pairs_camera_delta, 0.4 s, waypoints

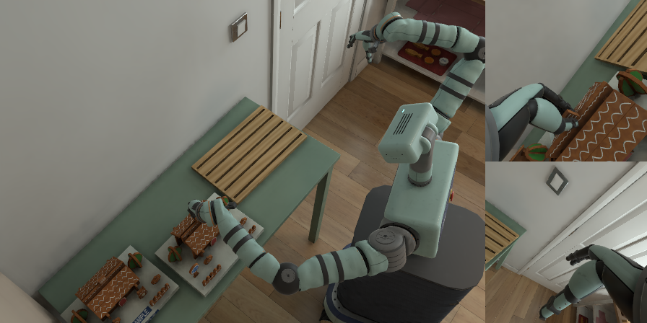R 412 -383 1742, 4 55 83, -59 -66 46, 81, tips 13 -10 103, 18 89 104, 3 90 105. L -149 187 1670, -4 56 83, 71 60 -38, 4, tips 13 -28 105, 17 -46 106, 3 -45 106. Base. Camera 1647, -4 -55 -83

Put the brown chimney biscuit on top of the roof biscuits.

R: position x=+0 y=+0 z=+0 rotation rx=+0.0 ry=+0.1 rz=+0.0 thumb thumb_x=+0 thumb_y=+0 thumb_z=+0 | L: position x=+0 y=+1 z=+1 grip=+7 thumb thumb_x=+0 thumb_y=+4 thumb_z=+0 index index_x=+0 index_y=-3 index_z=+0 middle middle_x=+0 middle_y=-3 middle_z=+0 | base forward=+0 left=+0 turn_left=+0.0
